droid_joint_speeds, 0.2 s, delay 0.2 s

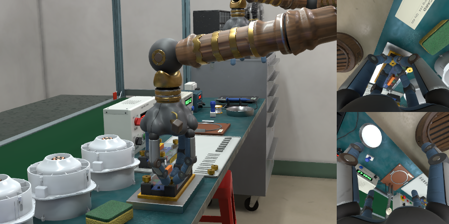R joints 64 89 -83 112 91 -96 -42, 622 -347 276, 0 0 -100, 0 100 0, 195, tips 0 -110 179, 109 0 179, 0 109 179, -109 0 179. L joints 80 81 -99 88 81 -80 -98, 606 642 76, 0 0 -100, 29 96 0, 14, tips 0 17 179, 17 -1 178, -1 -17 179, -17 0 178. Torso joints 290. Base. Camera 272 1627 426, 32 -93 -18, -95 -32 -3

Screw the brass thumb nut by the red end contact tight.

[0.00, 0.00, 0.00, 0.00, 0.00, 0.00, 0.00, 0.00, 0.000, 0.000, 0.000, 0.000, 0.000, 0.000, 0.000, 0.000, 0.000, 0.000, 0.000, 0.000, -0.01, 0.07, -0.08, 0.00, 0.07, 0.07, -1.81, 1.00, 0.000, -0.005, -0.006, 0.005, 0.004, 0.004, 0.000, 0.000, 0.000, 0.000, 0.000, 0.000, 0.001, 0.000, 0.000, 0.00]
